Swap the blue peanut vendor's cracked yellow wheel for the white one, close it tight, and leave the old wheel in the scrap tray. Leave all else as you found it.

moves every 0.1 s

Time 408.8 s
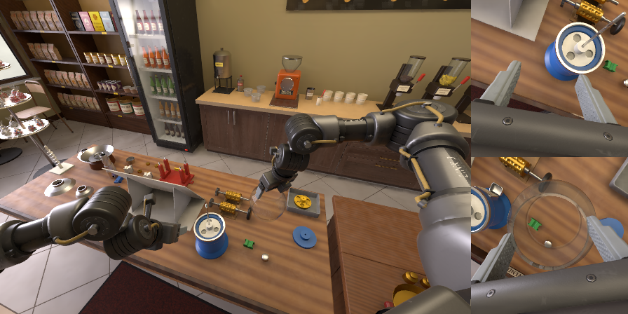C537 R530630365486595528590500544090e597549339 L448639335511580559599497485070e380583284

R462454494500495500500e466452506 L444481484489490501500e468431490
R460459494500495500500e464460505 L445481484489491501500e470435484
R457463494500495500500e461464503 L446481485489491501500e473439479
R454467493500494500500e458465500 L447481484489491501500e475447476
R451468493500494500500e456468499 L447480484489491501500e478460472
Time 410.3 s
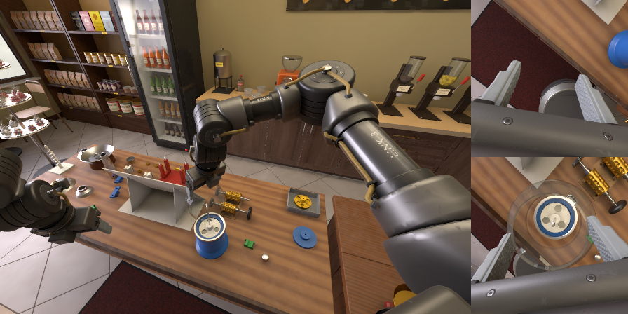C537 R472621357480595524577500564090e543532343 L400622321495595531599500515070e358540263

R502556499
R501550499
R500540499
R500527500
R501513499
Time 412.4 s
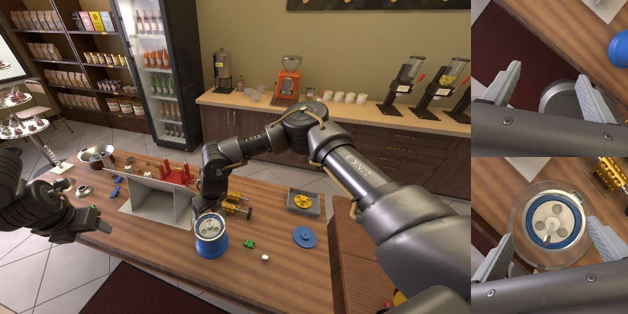C537 R472647357480595524577500564090e541553346 L400622321495595531599500515070e358540263

hold
hold
R500501500500500499520
hold
hold
R500501500500500500500
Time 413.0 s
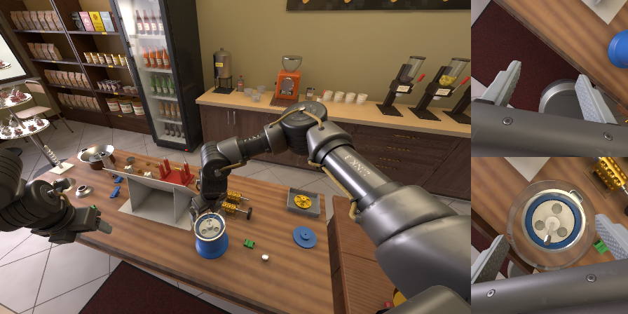C537 R472647357481595524577500564110e540553346 L400622321495595531599500515070e358540263

hold
hold
R501494500
R500480500
R501466500
R503456500500502500500
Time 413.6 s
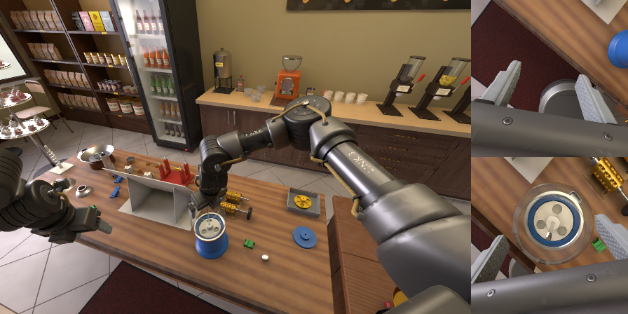C537 R473640357480595524577500564110e541549346 L400622321495595531599500515070e358540263

R511460500500504500460
R524477500500505500460
R539497502499506500460
R550512504499508500500e540504504
R555521504500509500473e543509503
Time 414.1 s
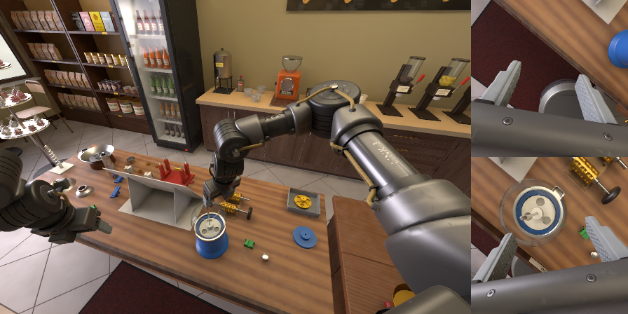C537 R484630358482595525582500558087e555542347 L400622321495595531599500515070e358540264

R555524503500508500500
R555523502500508500500
R555522502500509499500
R555523502499509499500
R556524503499509500500
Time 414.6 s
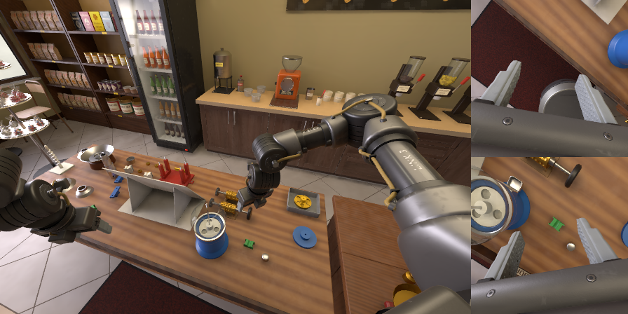C537 R514643359487595528590500543068e578550346 L400622321495595531599500515070e358540263

R556524503500509500500e547513488
R556523503500509500500
R555522503500509500500
R555523503500509500500
R555523503500508500500
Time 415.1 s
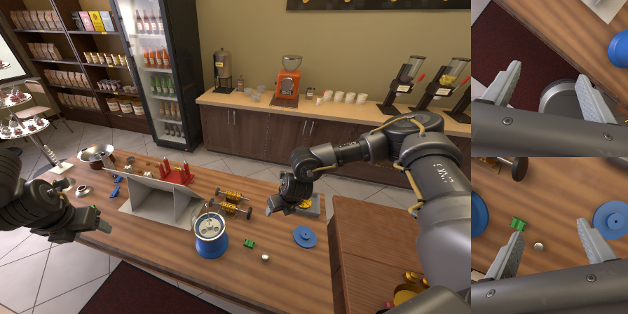C537 R542654361491595529596500529068e602557338 L400621321495595531599500515070e358540263

R556523503500509500500
R555523503500509500500e539509475
R554525502500509500500
R551530502500508499500
R543538502500508500500
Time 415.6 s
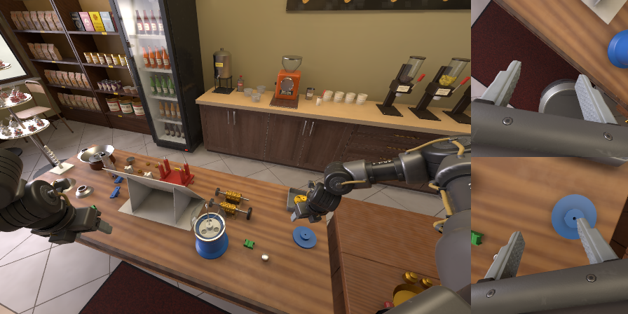C537 R569668362496595529599500514068e620564326 L400622321495595531599500515070e358540263

R532543502500508500500
R519542501500508500500
R508532500501505500500
R502517500
R500505499
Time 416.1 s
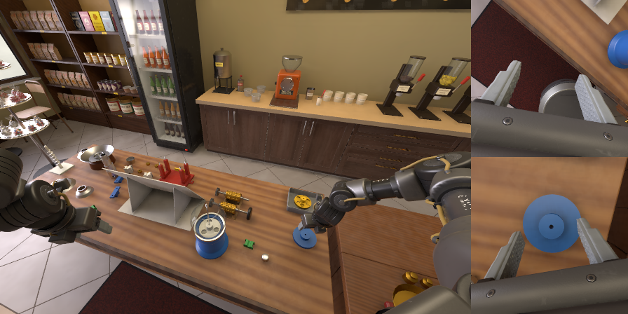C537 R579685362499595530600500504068e620573324 L400622321495595531599500515070e358540263

R499499499500501500500
R500500499
hold
R500501500500500500492
R499510500
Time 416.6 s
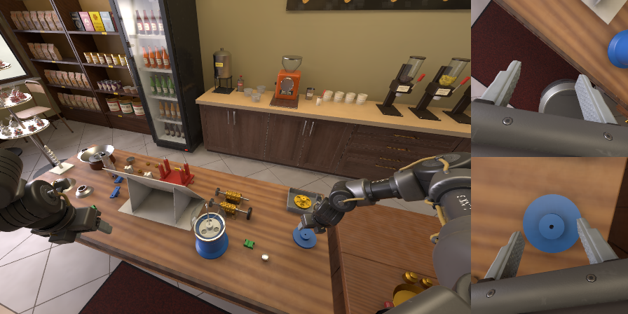C537 R579685363499595530600500503065e620573324 L400622321495595531599500515070e358540263

R499523500
R500529500e491521502
R500527500
R500522501
R500518501
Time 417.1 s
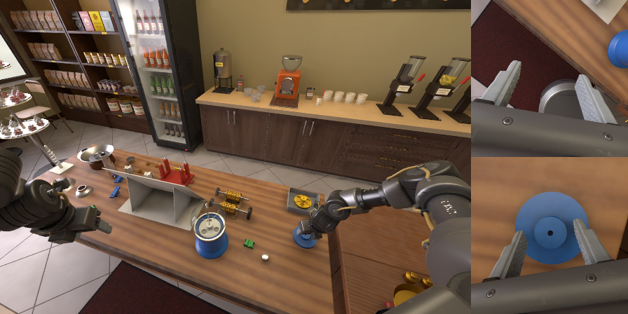C537 R578697363499595530600500503060e616581325 L400621321495595531599500515070e358540263

R500512499
R499505499
hold
R500500500500500500476
hold
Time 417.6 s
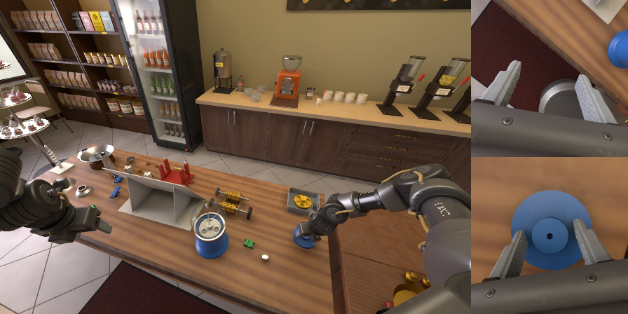C537 R579700363499595530600500503060e615583325 L400621321495595531599500515070e358540263

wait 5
R500499500500500500493
R500499500500500500504
hold
hold
hold
hold
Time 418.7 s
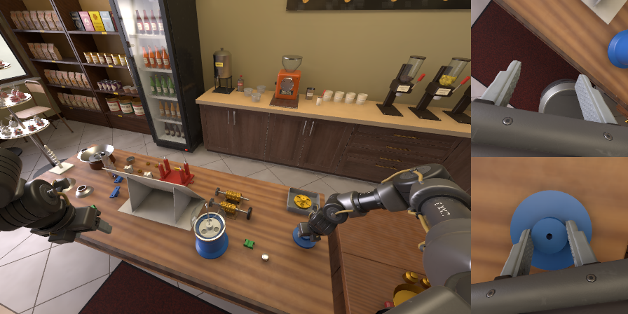C537 R579700363499595530600500503041e614583325 L400621321495595531599500515070e358540263

R500487500500499500500
R499473500500498500500
R493458500500496500500
R486451499500494500500
R474450498500492500500
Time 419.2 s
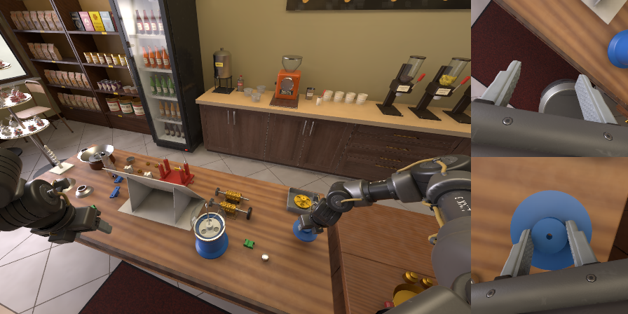C537 R575683363497595530600500509041e619575324 L400621321495595531599500515070e358540263

R464455498500492500500e493479510
R455461498500492500500e480482518
R451465498500492500500
R448467498500492500500
R449469497500492500500
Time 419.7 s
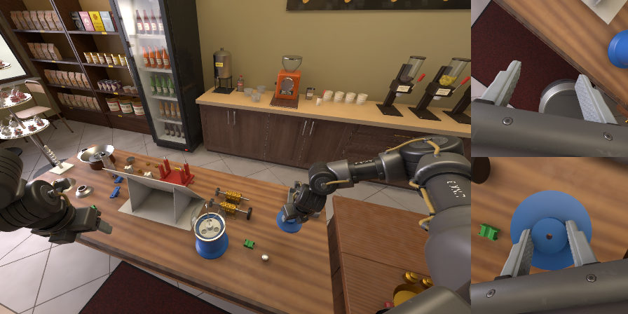C537 R555667362493595530598500522041e611566332 L400622321495595531599500515070e358540263

R450469497500492500500
R450469497500492500500e461481522
R450468497500492500500
R449468498500492500500
R449468497499492500500
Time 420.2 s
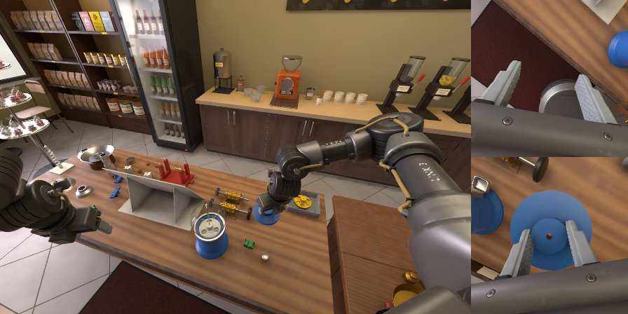C537 R527649360489595528593500537041e592558342 L400622321495595531599500515070e358540263

R450469497500492500500
R450469497500492500500
R450469497500492500500
R450468497500492500500e456476505
R451468497500492500500e458476502
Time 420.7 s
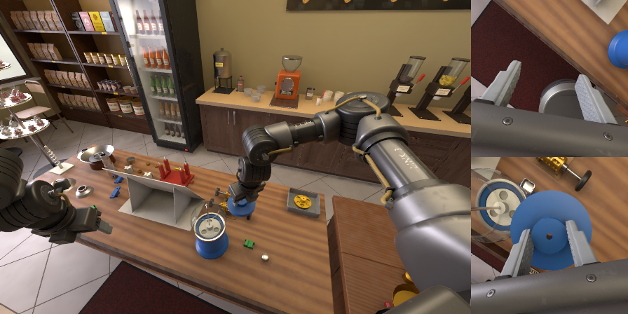C537 R502634359485595526587500549041e570548347 L400622321495595531599500515070e358540263

R450468497500492500500e456475499
R450469497500492500500
R450474497500493500500
R452482497500493501500
R462503497500493501500
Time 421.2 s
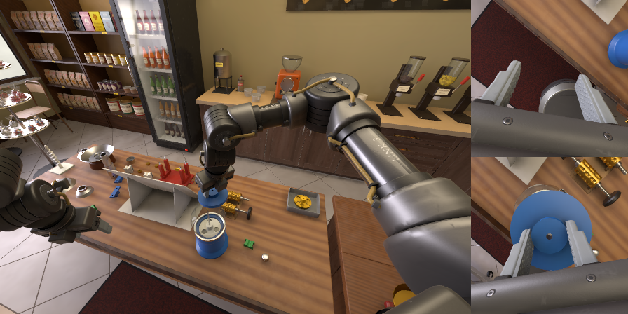C537 R477621358482595524580500560041e549538346 L400622321495595531599500515070e358540263

R475522499501494501500
R488531499501496500500
R496526500500498500500
R501515500500499500500
hold
